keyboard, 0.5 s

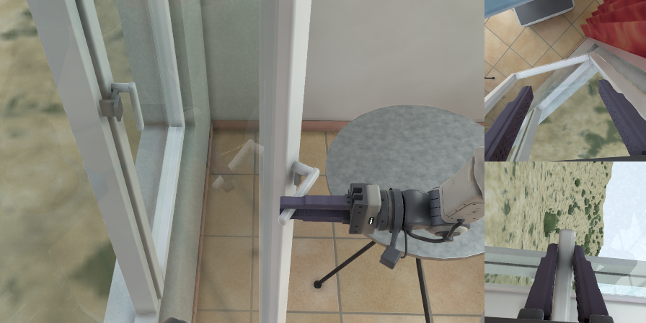R 55 738 538, -100 1 5, -1 -100 -1, 18. L -50 600 125, 0 100 0, -67 0 -74, 80. Camera 2082, -2 76 65, 100 2 0

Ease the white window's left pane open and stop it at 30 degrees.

R> f2 z26
